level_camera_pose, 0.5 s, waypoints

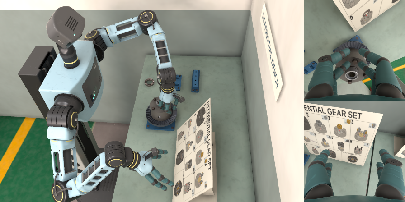R -35 963 506, 71 70 9, 12 0 -99, 112, tips 18 -66 131, 19 65 131, -19 65 132, -19 -66 131. L -5 1078 897, 0 100 0, -65 0 -76, 18, tips 19 17 131, 19 -17 131, -19 -18 131, -19 18 131. Base. Camera 1223, -6 75 66, 100 8 0
R491741376571570509512500401112t500500500i500500500m500500500r500500500 L499769474500600500435500424018t500500500i500500500m500500500r500500500 B500500500

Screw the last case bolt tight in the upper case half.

R491741376571570509512500401111 L499769480500600500559500419019m500499500r500501500
